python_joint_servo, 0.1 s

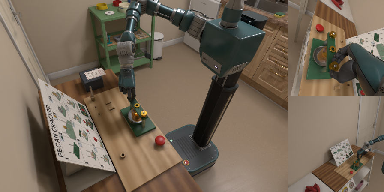R joints 112 47 -125 110 -68 32 158, 500 -63 132, 2 1 -100, 35 94 1, 22, tips 15 28 124, 24 64 125, 6 66 125, -10 42 56, -22 42 51. Torso joints 719. Base. Camera 728 528 746, -32 -64 -70, -90 44 2
arm.servo_j([1.961, 0.820, -2.174, 1.917, -1.182, 0.563, 2.753])
arm.gripper.move(0.022)
arm.move_thumb(0.015, 0.028, 0.124)
arm.move_index(0.024, 0.064, 0.125)
arm.move_middle(0.006, 0.066, 0.125)
arm.move_ring(-0.010, 0.042, 0.056)
arm.move_little(-0.022, 0.042, 0.051)
torso.move(0.719)
base.move(0.000, 0.000, 0.000)

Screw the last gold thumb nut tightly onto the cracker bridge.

arm.servo_j([1.940, 0.825, -2.145, 1.901, -1.146, 0.593, 2.687])
arm.gripper.move(0.023)
arm.move_thumb(0.014, 0.027, 0.124)
arm.move_index(0.024, 0.065, 0.125)
arm.move_middle(0.006, 0.067, 0.125)
arm.move_little(-0.021, 0.041, 0.052)
